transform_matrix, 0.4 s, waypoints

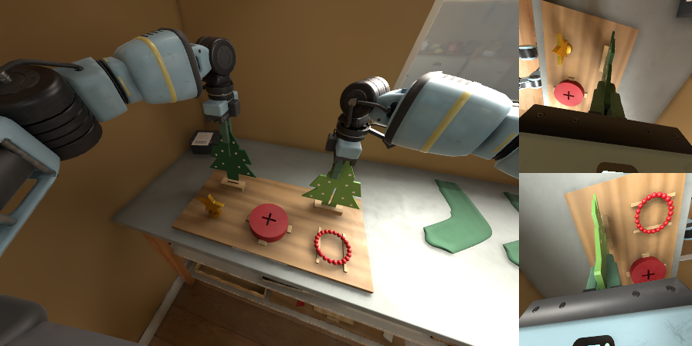R 613 -136 933, 0 0 -100, -99 14 0, 6. L 655 189 991, 1 0 -100, 99 -13 1, 6. Base. Head 10 42. Camera 214 14 1264, 73 12 -67, 17 -99 0
right matrix: -0.143 -0.990 -0.001 0.613 -0.990 0.143 -0.002 -0.136 0.002 0.001 -1.000 0.933; gripper: 0.006
left matrix: 0.134 0.991 0.005 0.655 0.991 -0.134 -0.003 0.189 -0.003 0.006 -1.000 0.991; gripper: 0.006
base: 0.000 0.000 0.000
head: 0.168 0.732

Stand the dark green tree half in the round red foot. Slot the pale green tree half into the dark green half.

right matrix: -0.143 -0.990 -0.001 0.613 -0.990 0.143 -0.003 -0.136 0.003 0.000 -1.000 0.933; gripper: 0.000
left matrix: 0.141 0.986 0.093 0.547 0.990 -0.141 -0.004 0.089 0.010 0.093 -0.996 0.998; gripper: 0.000
head: 0.170 0.732
